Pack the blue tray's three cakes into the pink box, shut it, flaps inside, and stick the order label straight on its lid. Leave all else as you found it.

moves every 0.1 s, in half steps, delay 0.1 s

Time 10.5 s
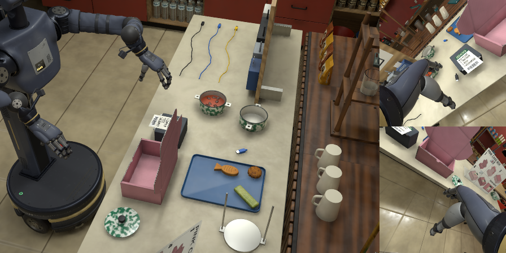C544 R382788519500600500593500462096t515488623i521606624m504606625r487607622l472604602e284716510 L468773600500600500407500538096t515512623i521394624m504394625r487393622l472396602e439757684

hold
B503500499
B510500497
B519500493
B529500490
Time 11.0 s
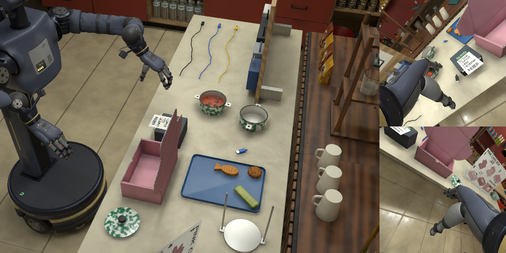C544 R383788518500600500592500462096t515488623i521606624m504606625r487607622l472604602e285716509 L470772599500600500408500538096t515512623i521394624m504394625r487393622l472396602e441757683

B538500487
B546499484
B553499481
B558499481
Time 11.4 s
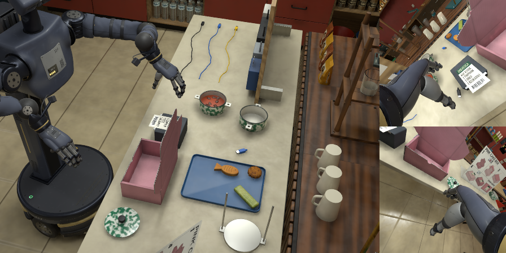C544 R395788508500600500591500457096t515488623i521606624m504606625r487607622l472604602e295716504 L485773585500600500409500542096t515512623i521394624m504394625r487393622l472396602e457757672

B563499480
B566499478
B567499478
B567499478
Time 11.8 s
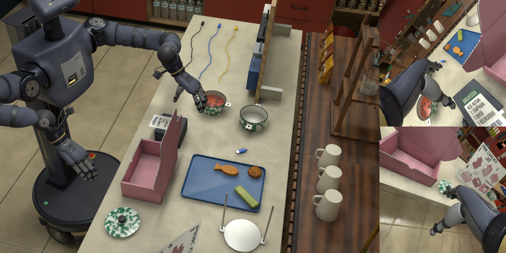C544 R413788492500600500588500452096t515488623i521606624m504606625r487607622l472604602e312716495 L508773563500600500412500548096t515512623i521394624m504394625r487393622l472396602e484757652

R498500499 B565499478
B562499478
B558499480
R498498501 B553499482
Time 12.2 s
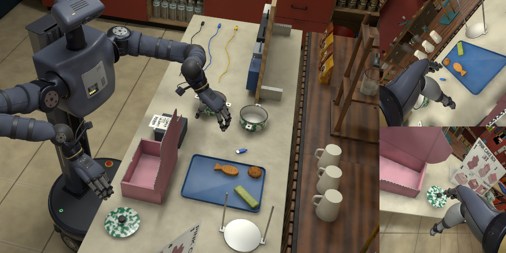C544 R429788474500600500584500446096t515488623i521606624m504606625r487607622l472604602e329716484 L528773539500600500416500554096t515512623i521394624m504394625r487393622l472396602e511757629

B546499485
B538499488
B529499492
R497498503 B519500495
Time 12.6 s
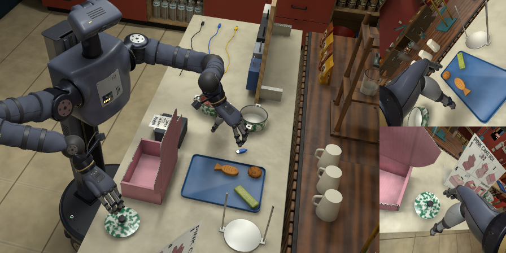C544 R439788462500600500582500442096t515488623i521606624m504606625r487607622l472604602e340715476 L541773522500600500418500557096t515512623i521394624m504394625r487393622l472396602e529757611

B510500498
hold
hold
hold
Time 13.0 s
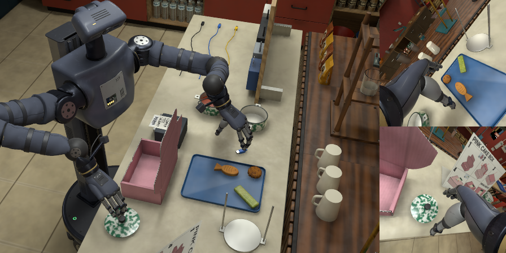C544 R441788459500600500581500442096t515488623i521606624m504606625r487607622l472604602e344716473 L544773519500600500418500558096t515512623i521394624m504394625r487393622l472396602e534757607

hold
hold
hold
hold
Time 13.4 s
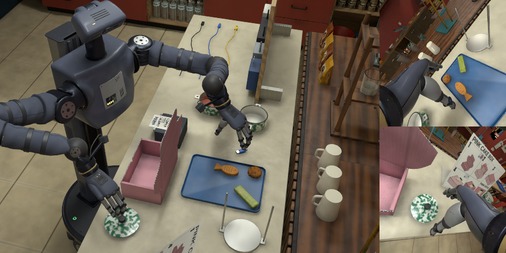C544 R441788459500600500581500442096t515488623i521606624m504606625r487607622l472604602e343716473 L544773519500600500418500558096t515512623i521394624m504394625r487393622l472396602e534757607

R510480486496490491500 L505508489500520494500t500495501i500504501m500505500r500505500l500503502
R521460469494478484500 L511518476500540485500t500489501i500512501m500512500r500512500l500509505
R532442451490468475500 L514522471500548484500t500488501i500513501m500512500r500512500
R540428438488460468500 L514522471500550484500t500487500i500511500m500512500r500512500l501509504
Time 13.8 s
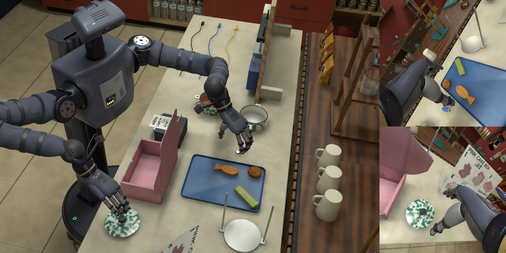C544 R443784456506600498586494449096t515488623i521606624m504606625r487607622l472604602e342716474 L545775516505600500428504569091t515506624i521400626m504399625r488399622l472399604e534758608

R544422433487456465500 L514524471499552483500t500498500i500499500m500501500r500506500
R544424433487458465500 L514524471499552483500t500490500i500505500m500503500r500506500l500506502
R536438444490464470500 L514524471499552483500t500496500i500503500m500504500r500503500l500502501
R528456460491474479500 L514526471500552484500t500496500r500504500l500503501
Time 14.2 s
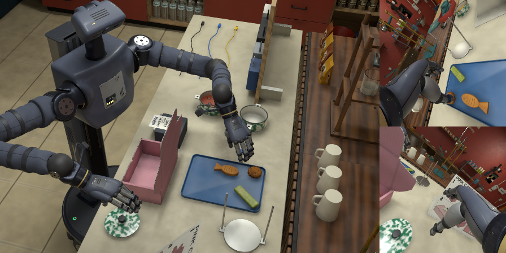C544 R455765440535594496592465482096t515488623i521606624m504606625r487607622l472604602e339732470 L549780509519598495466511593069t515494625i521410626m504409625r488412622l472410609e534762610

R516476481495486488500 L516524473499550483500i500503500m500505500r500502500
L515522475499550483500t500488500i500506500m500502500
R499498502498500499500 L515522475499552483500t500499500i500502500m500502500l500501500
L516522473499552483500t500494500i500503500m500503500
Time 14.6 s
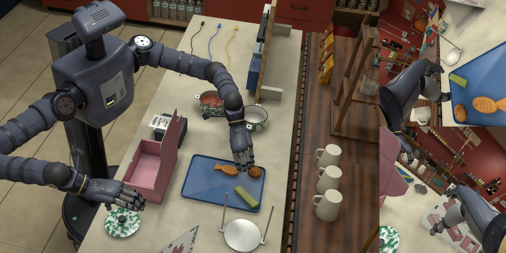C544 R458761437542590497590457492096t515488623i521606624m504606625r487607622l472604602e343744465 L553786502527595486506513599057t515487625i521416626m504414625r488414622l473412610e533765608

L516524471500552484500t500506500i500499500m500501500
L516524471501552482500
L516524471499552481500m500499500
L518524474499552483500
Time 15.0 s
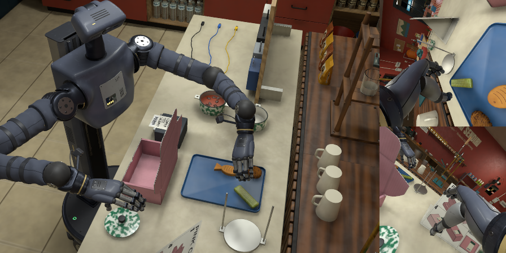C544 R458761437542591496590457492096t515488623i521606624m504606625r487607622l472604602e343744465 L557791495531591474546510589060t515491625i521415626m504415625r488414622l473412609e531766602

L518524474500552484500
L516524473501548482500
L512526478500538485500
L508530488498524491500
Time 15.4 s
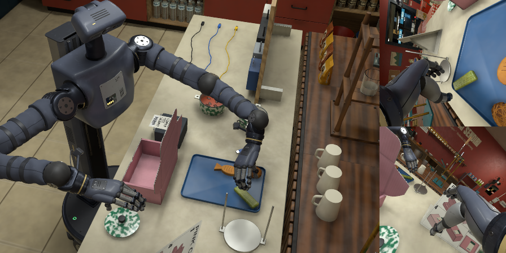C544 R458761437542591496590458492096t515488623i521606624m504606625r487607622l472604602e342744465 L560796490530588463573503568061t515492625i521415626m504415625r488414622l473412609e526764588

L505520495499512496500
hold
hold
hold
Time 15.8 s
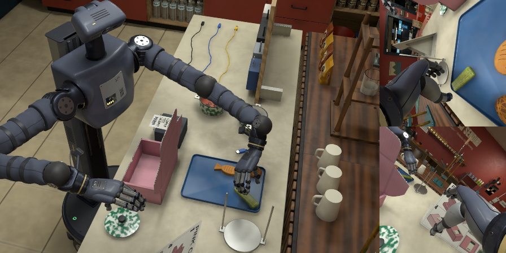C544 R458761437542591496590458492096t515488623i521606624m504606625r487607622l472604602e342744465 L561800488529587459581501559061t515492625i521415626m504415625r488414622l473412609e523763582

L502522501500504500500t500497500i500503500m500504500r500504500l500504500
L502546501500508500500t500496500i500504500m500505500r500505500
L500556500500506500500i500504500m500505500r500505500l500504500
L500554500t500496500i500505500m500505500r500505500l500504500
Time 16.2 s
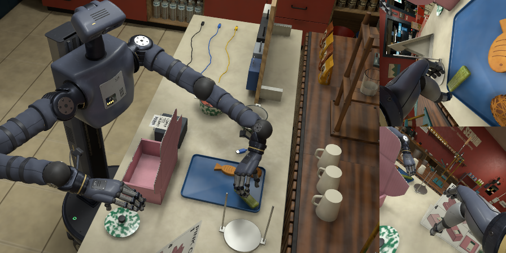C544 R458761437542591496590458492096t515488623i521606624m504606625r487607622l472604602e342744465 L561806488528587458583501556055t515489625i521418626m504419625r488418622l473416609e521764580

L499544502t500496500i500505500m500505500r500505500l500504500
L500530500i500505500m500505500r500505500l500504500
L500514500t500496500i500506500m500505500r500505500l500504500
Lt500496500i500506500m500505500r500505500l500504500
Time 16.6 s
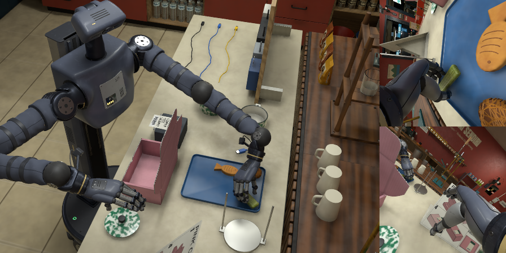C544 R458761437542591496590458492096t515488623i521606624m504606625r487607622l472604602e343744465 L561815488528587458583501556045t515485625i521424626m504425625r488424622l473421609e519767578

Lt500495500i500506500m500505500r500505500l500504500
Lt500495500i500506500m500505500r500505500l500504500
Lt499495500i500506500m500505500r500505500l500504500
Lt499495500i500507500m500505500r500505500l500504500
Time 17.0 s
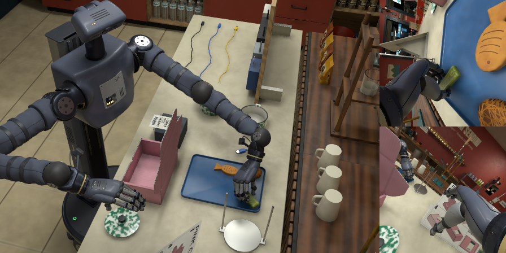C544 R458761437542591496590458492096t515488623i521606624m504606625r487607622l472604602e342744465 L561815488528587458583500556034t516480625i521431626m504431625r488430622l473426609e519767578

Lt500499500i500501500m500505500r500505500l500504500
Lt500495499i500503499m500501500r500506500l500509500
Lt501491498i500504498m500500499r500505500
hold
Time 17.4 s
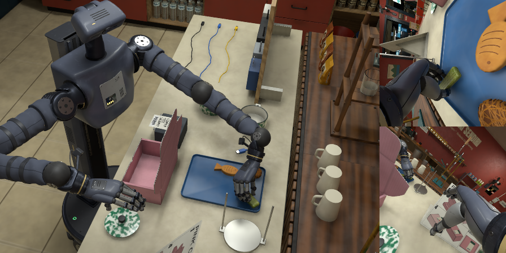C544 R458761437542591496590457492096t515488623i521606624m504606625r487607622l472604602e342744465 L561815488528587458583500556030t515479625i521433626m504434626r488436622l472432610e519767578

Lt501491499i500506499m500503499r500503500l500503500
L500500500
Lt500493499
hold
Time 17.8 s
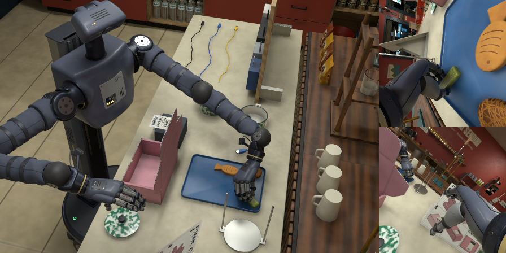C544 R458761437542591496590457492096t515488623i521606624m504606625r487607622l472604602e343744465 L561815488528587458583500556027t515476625i521434626m504434625r488441622l472439610e519767577

R500500500 L500496500
L499478502
L496454501
L482436505e528492541
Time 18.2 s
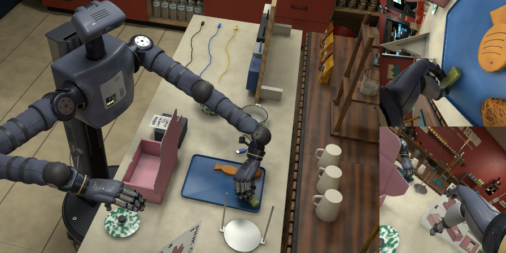C544 R458761437542591496590458492096t515488623i521606624m504606625r487607622l472604602e342744465 L561812488528587458583500556026t515476625i521435626m504435625r488441622l472439610e520767578

L466424511500498500500
L447412518500494500500
L434400521500492500500
L426396521500490500500
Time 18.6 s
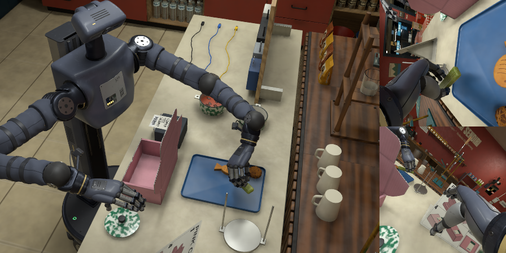C544 R458761437542591496590458492096t515488623i521606624m504606625r487607622l472604602e342744465 L552794490530587460581500559026t515476625i521435626m504435625r488441622l472439610e527766590

L424394520499488502500
L424396520499488502500e516458525
L426398521499488502500e512448516
L426400521499486502500
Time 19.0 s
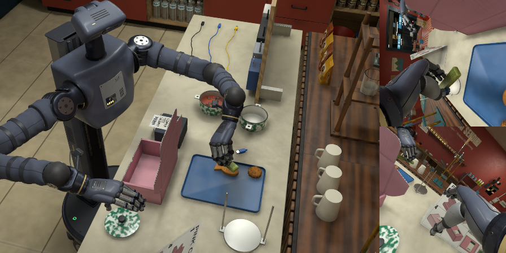C544 R458761437542591496590457492096t515488623i521606624m504606625r487607622l472604602e342744465 L536771495533586462575500566026t515475625i521435626m504435625r488441622l472439610e531759598

L426404521500486500500
L453438514502492501500
L484478504
L500500500
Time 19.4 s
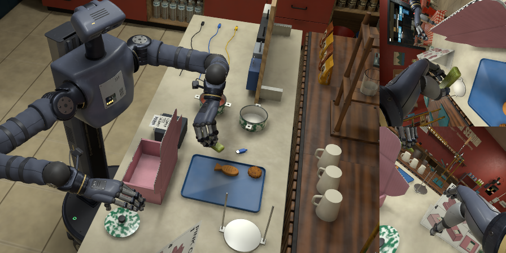C544 R457761437542590496590457492096t515488623i521606624m504606625r487607622l472604602e342743465 L523755499536586465570500571025t515475625i521435626m504435625r488441622l472439610e532749600

hold
hold
hold
hold
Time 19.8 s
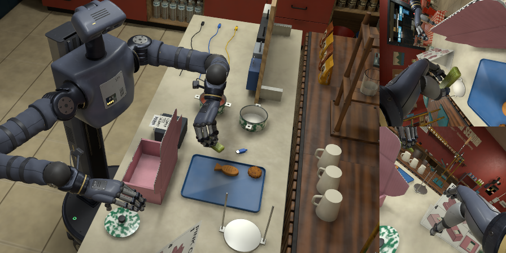C544 R458761437542591496590458492096t515488623i521606624m504606625r487607622l472604602e342743465 L523755499536587465570500571025t515475625i521435626m504435625r488441622l472439610e532749600

L500498500
Lt502494499
hold
L498500499
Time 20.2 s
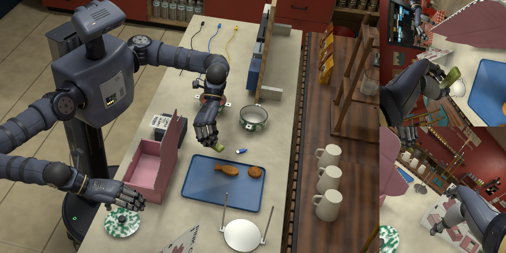C544 R458761437542591496590458492096t515488623i521606624m504606625r487607622l472604602e342743465 L523754499536587465570500571025t515475625i521435626m504435625r488441622l472439610e532749599

hold
L484482506500496500500
L450444515500490500500
L419414523500488500500
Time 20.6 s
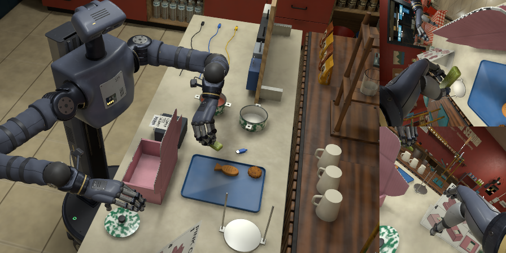C544 R458761437542591496590458492096t515488623i521606624m504606625r487607622l472604602e342743465 L521752500536587466568500573025t516476625i521435626m504435625r488441622l472439610e532748599

L401408528500486500500e488428490
L394418529500484500500
L388440531500484500500t500494498
L383464532500484500500
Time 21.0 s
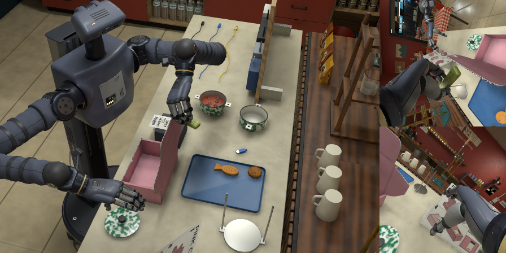C544 R457761437542591496590458492096t515488623i521606624m504606625r487607622l472604602e342744465 L502735505540587469561500579025t516476625i521435626m504435625r488441622l472439610e530733597

L381490533500484500500
L388526531499482502500
L408568526499482502500
L436600520502482501500e490508475
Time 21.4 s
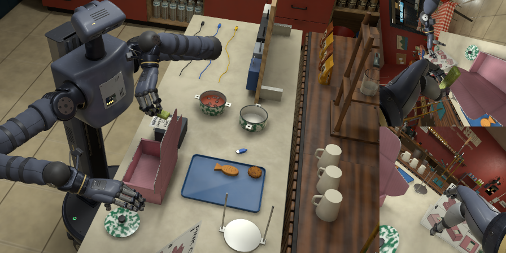C544 R457761437542591496590457492096t515488623i521606624m504606625r487607622l472604602e342744465 L474735513544586475549501587025t516475624i521435626m504435625r488441622l472439610e524723591

L470620510502484501500e501530482
L493630504499486502500e510550488
L506634502499486502500e513562491
L510630501500490500500e512568493
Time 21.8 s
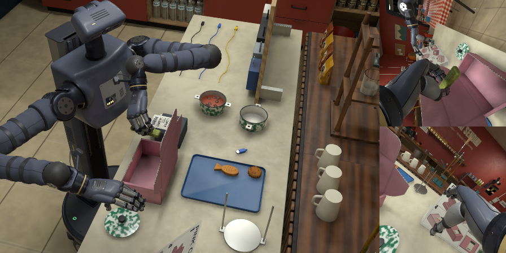C544 R457761437542591496590458492096t515488623i521606624m504606625r487607622l472604602e342744465 L468762515546586481538500593025t516475624i521435626m504435625r488441622l472439610e524729587

L512624501500494500500
L512608501500496500500
L508580500
L504550501
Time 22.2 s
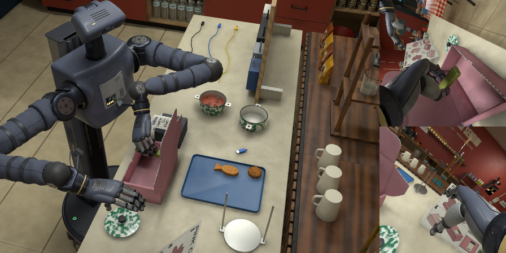C544 R458761437542591496590458492096t515488623i521606624m504606625r487607622l472604602e342744465 L471787515547587483533500594025t516475624i521435626m504435625r488441622l472439610e526745586

L502522501
L500504500t499494499i499506498
hold
hold
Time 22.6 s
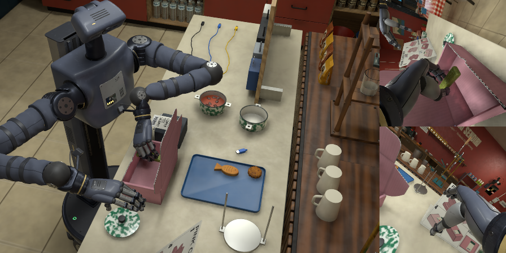C544 R457761437542591496590458492096t515488623i521606624m504606625r487607622l472604602e342744465 L471792515547586483533500594025t515476624i521435626m504435625r488441622l472439610e527749586

L502518501
L504540501
L504562499
L504574499t501494499i500504499
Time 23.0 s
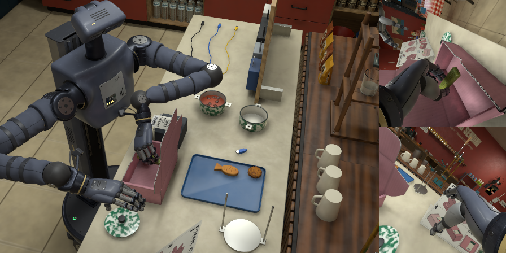C544 R457761437542591496590457492096t515488623i521606624m504606625r487607622l472604602e342744465 L471796515547586483533500594025t514476624i521436625m504435625r488441622l472439610e527752587

L503570503e498540506
L501556502e497530503
L499540502e496524501
L499530502e496518501
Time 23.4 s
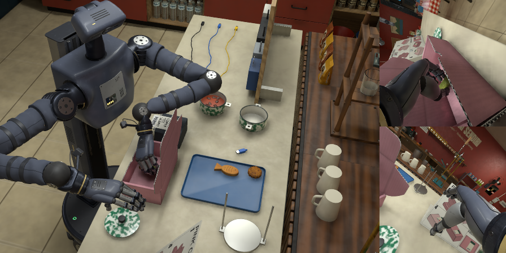C544 R458761437542591496590458492096t515488623i521606624m504606625r487607622l472604602e342744465 L472812515547586483533500594025t515476624i521436625m504435625r488441622l472439610e527761588

L500516500
hold
hold
hold
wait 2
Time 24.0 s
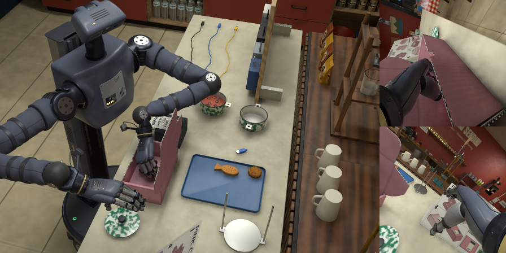C544 R458761437542591496590458492096t515488623i521606624m504606625r487607622l472604602e342744465 L472815515547586483533500594025t515476624i521436625m504435625r488441622l472439610e526763588

L502500501
Lt502494499m500502499
hold
hold
Lt500497500i500502500m500501500
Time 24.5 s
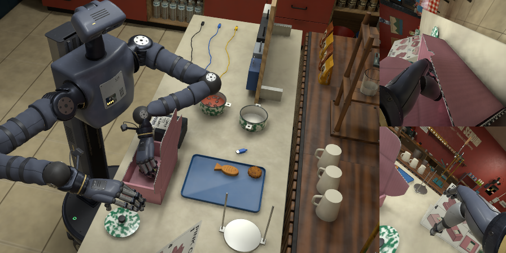C544 R458761437542591496590458492096t515488623i521606624m504606625r487607622l472604602e342744465 L472815515547586483533500594025t516476624i521436625m504436625r488441622l472439610e526763588

L500498500t499500500i500501500m500499500
L500496500t499501500i500499500m500498500r500498500l500498500
L500492500t500502500i500497500m500497500r500497500l500497500
L499476502t500503499i500496499m500496500r500495500l500495500
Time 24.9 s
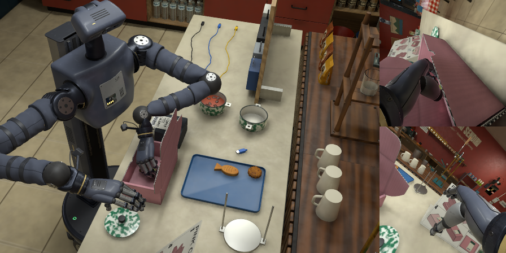C544 R458761437542591496590458492096t515488623i521606624m504606625r487607622l472604602e342744465 L472815515547586483533500594028t515478624i521434626m504434625r488440622l472438610e526763588

L498454501t500507500i500490500m500491501r500488500l500488500
L494428498t500515500i500483500m500484500r500481500l499480500
L488410497500498500500t500521500i500478500m500482501r500476501l498474498
L489396503499494502500t500517500i500481500m500482500r500481501l500480497e496434484
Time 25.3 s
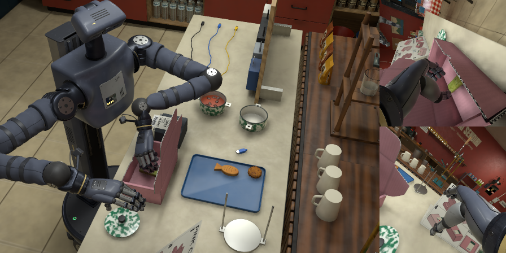C544 R458761437542591496590458492096t515488623i521606624m504606625r487607622l472604602e342744465 L471802515547586483533500594053t515489624i521420626m504421625r488424622l471420610e527758587

Re501504498 L493386510499488504500m500487500r500485499l502489497e496426493
L498378520499482504500t500503500l502496498e491424493
L501374525500478506500e492424500
L505370526500474508500e489410509
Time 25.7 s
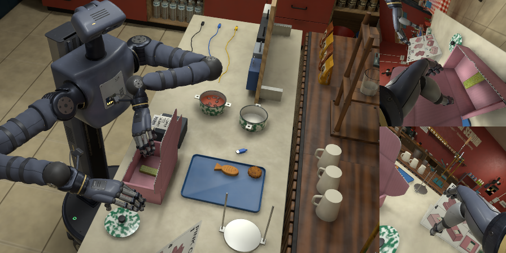C544 R458761437542591496590457492096t515488623i521606624m504606625r487607622l472604602e342744465 L470777518546588487523502597082t515502624i521405626m504405626r488405622l473405607e526742585

L511370526498472508500e486386529
L524372525498470508500e484378551
L541380524498468508500e488408557
L571402520497466510500e503454557
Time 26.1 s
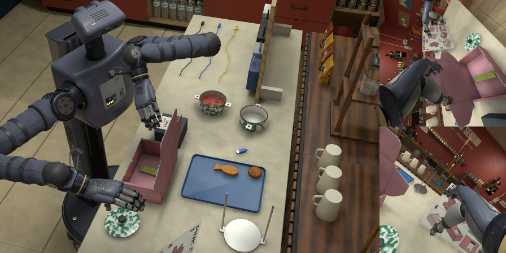C544 R457761437542590496590457492096t515488623i521606624m504606625r487607622l472604602e343744465 L474749524543590495501505600082t515502624i521405626m504405626r488404621l473407608e523719591

L600432513497464512500
L619480504497464510500
L627522498497466510500
L622550494498468508500
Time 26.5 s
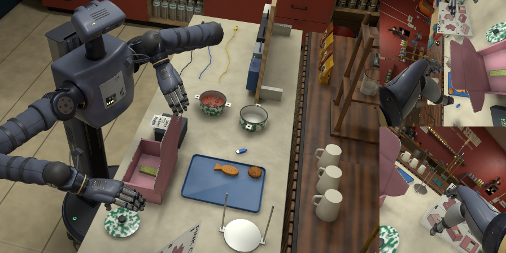C544 R458761437542590496590457492096t515488623i521606624m504606625r487607622l472604602e342744465 L496738527535594504474506596082t515502624i521405626m504405626r488404621l473407608e526715603

L614566492498472506500
L609576489496474505500
L608580486496474505500e518550524
L603582487498476506500e516556517
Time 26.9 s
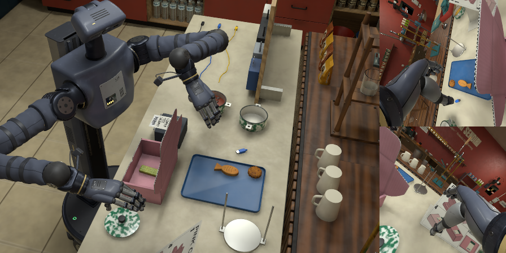C544 R457761437542591496590457492096t515488623i521606624m504606625r487607622l472604602e342744465 L521753525528596509454505588082t515502624i521405626m504405626r488404621l473407608e532727611

L601584487496476505500e514560510
L602586485496476505500e510556503
L602586485496476505500
L600588484496476505500
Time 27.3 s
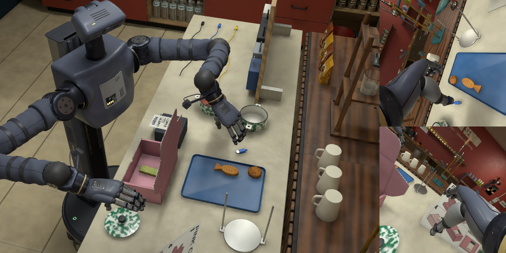C544 R458761437542591496590457492096t515488623i521606624m504606625r487607622l472604602e343744465 L541769522521597512439503580082t515502624i521405626m504405626r488404621l473407608e535739613

L600586484496476505500
L598584484496476505500
L591580486496478505500
L563570489497484503500
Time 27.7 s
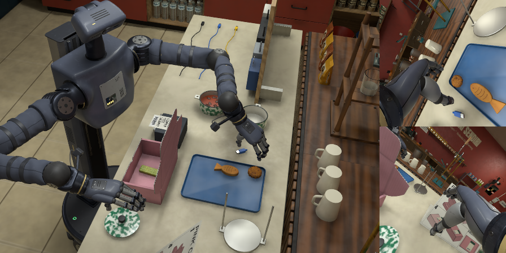C544 R458761437542591496590458492096t515488623i521606624m504606625r487607622l472604602e343744465 L566790519513598514424501565082t515502624i521405626m504405626r488404621l473407608e535750610

L536554491498492501500e496518484
L514528496
L502506499
L498500499501500498500
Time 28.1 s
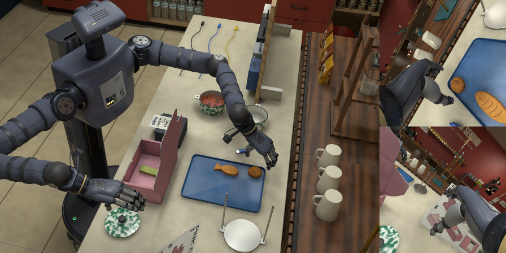C544 R458761437542591496590458492096t515488623i521606624m504606625r487607622l472604602e343744465 L573800518510599514420500561082t515502624i521405626m504405626r488404621l473407608e534754606

hold
L498502499500496500500t500496500i500503500m500504500r500504500l499500500
L491518502500480500500i500504500
L484538506500468500500t500499500i500499500m500500499
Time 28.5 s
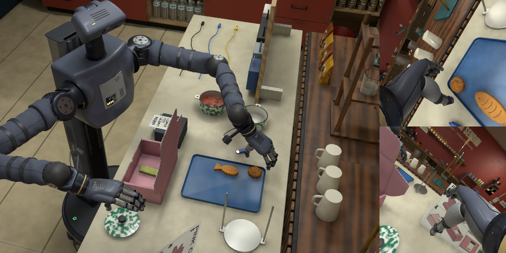C544 R458761437542591496590458492096t515488623i521606624m504606625r487607622l472604602e343744465 L573801518510598514418500558078t515500624i521406626m504407626r488407621l473408608e534754606

L489548503500476500500t500494501i500502500m500501500
L498548501t500499500i500502500
L500536500t500496500i500501500
L498520501t500495500i500501500m500502500
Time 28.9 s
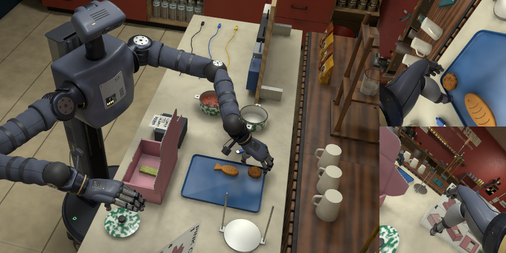C544 R458761437542591496590458492096t515488623i521606624m504606625r487607622l472604602e343744465 L571811519508598516411500546073t515496625i521409626m504408625r488408621l473409608e533759603

L490506506t500502500m500500499
L485502508i500501500m500499500
L483502510m500499500
L485504508
